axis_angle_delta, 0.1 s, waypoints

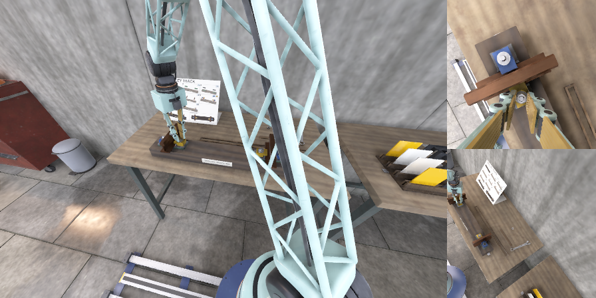R 734 188 129, 0 0 -100, 45 -89 0, 23. Base. Head -20 42. Camera 59 182 597, 70 -25 -66, -34 -94 0

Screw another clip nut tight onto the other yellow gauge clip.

position: 0.0 0.0 0.4; rotation: 0.00 0.00 1.00 23.3
base: 0.0 0.0 0.0
head: 0.6 -0.1
